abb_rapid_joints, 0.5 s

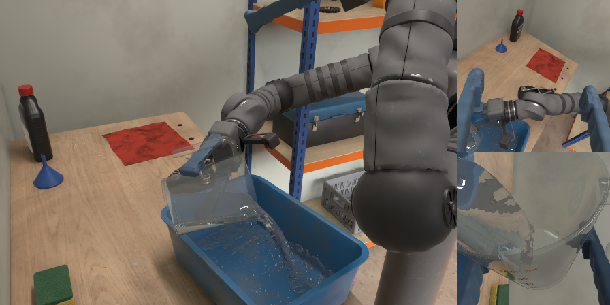R joints 68 8 -73 95 -133 33 -81, 527 288 224, 26 94 -23, 13 20 97, 114. L joints 97 52 -27 130 -124 114 14, 404 161 520, 72 -53 -45, -54 -83 12, 124. Camera 419 888 642, 8 -88 -48, -100 -9 0
T_ROB_R: MoveAbsJ [67.9,7.8,-72.8,95.0,-132.7,33.2,-81.4], vmax, fine, tool0;
T_ROB_R: g_MoveTo 113.6;
T_ROB_L: MoveAbsJ [96.6,51.8,-26.9,129.9,-124.1,114.4,14.4], vmax, fine, tool0;
T_ROB_L: g_MoveTo 124.0;

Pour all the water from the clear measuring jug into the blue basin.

T_ROB_R: MoveAbsJ [61.3,9.4,-70.9,101.5,-147.7,27.3,-82.9], vmax, fine, tool0;
T_ROB_R: g_MoveTo 104.4;
T_ROB_L: MoveAbsJ [96.7,51.8,-27.0,129.9,-124.1,114.4,14.4], vmax, fine, tool0;
